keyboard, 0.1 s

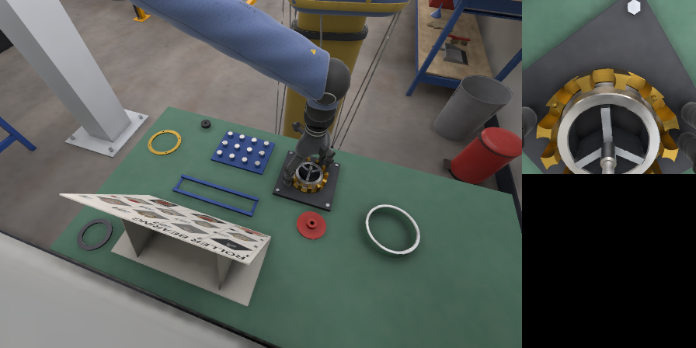R 151 665 463, 2 100 -3, 84 0 54, 133, tips 0 -78 177, 15 76 178, -15 78 179. Base. Camera 707, 0 83 56, 100 0 0

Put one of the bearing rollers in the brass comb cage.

> d1 r6 x1
